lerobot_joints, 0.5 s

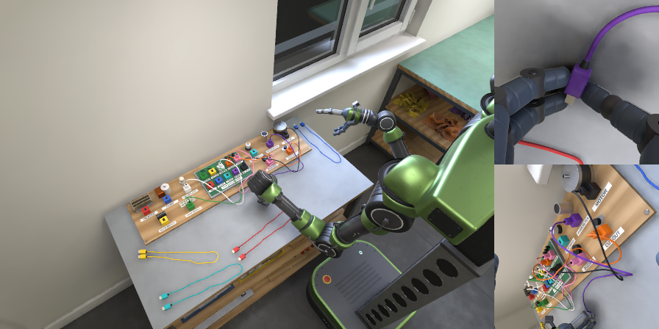R joints -7 -2 136 39 -50 144, 564 -69 1026, 68 37 -63, -44 -47 -76, 126, tips 0 -75 146, 12 74 146, -12 74 146. L joints 22 9 108 43 -110 110, 497 312 815, 0 0 -100, 40 -92 0, 8, tips 0 12 141, 12 -13 144, -12 -14 144. Torso joints 537. Base. Camera -43 768 1995, 51 -33 -79, -57 -82 -2
{"right_j1.pos": -6.8, "right_j2.pos": -1.7, "right_j3.pos": 135.5, "right_j4.pos": 39.3, "right_j5.pos": -50.4, "right_j6.pos": 143.7, "right_grip.pos": 100, "right_thumb_x.pos": 0.0, "right_thumb_y.pos": -75.3, "right_thumb_z.pos": 145.5, "right_index_x.pos": 11.5, "right_index_y.pos": 73.5, "right_index_z.pos": 146.4, "right_middle_x.pos": -11.5, "right_middle_y.pos": 74.1, "right_middle_z.pos": 146.5, "left_j1.pos": 21.8, "left_j2.pos": 9.1, "left_j3.pos": 108.4, "left_j4.pos": 42.8, "left_j5.pos": -109.7, "left_j6.pos": 109.8, "left_grip.pos": 6, "left_thumb_x.pos": 0.0, "left_thumb_y.pos": 11.6, "left_thumb_z.pos": 141.3, "left_index_x.pos": 11.5, "left_index_y.pos": -13.2, "left_index_z.pos": 143.6, "left_middle_x.pos": -11.5, "left_middle_y.pos": -13.7, "left_middle_z.pos": 144.2, "t1.pos": 537.0, "forward.pos": 0.0, "left.pos": 0.0, "turn_left.pos": 0.0}

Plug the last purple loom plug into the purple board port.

{"right_j1.pos": -6.8, "right_j2.pos": -1.7, "right_j3.pos": 135.5, "right_j4.pos": 39.3, "right_j5.pos": -50.3, "right_j6.pos": 143.7, "right_grip.pos": 100, "right_thumb_x.pos": 0.0, "right_thumb_y.pos": -75.4, "right_thumb_z.pos": 145.5, "right_index_x.pos": 11.5, "right_index_y.pos": 73.8, "right_index_z.pos": 146.3, "right_middle_x.pos": -11.5, "right_middle_y.pos": 73.8, "right_middle_z.pos": 146.2, "left_j1.pos": 21.8, "left_j2.pos": 9.2, "left_j3.pos": 108.4, "left_j4.pos": 42.8, "left_j5.pos": -109.7, "left_j6.pos": 109.8, "left_grip.pos": 23, "left_thumb_x.pos": 0.0, "left_thumb_y.pos": 24.0, "left_thumb_z.pos": 145.5, "left_index_x.pos": 11.5, "left_index_y.pos": -23.0, "left_index_z.pos": 146.8, "left_middle_x.pos": -11.5, "left_middle_y.pos": -22.9, "left_middle_z.pos": 146.2, "t1.pos": 537.0, "forward.pos": 0.1, "left.pos": 0.0, "turn_left.pos": 0.0}
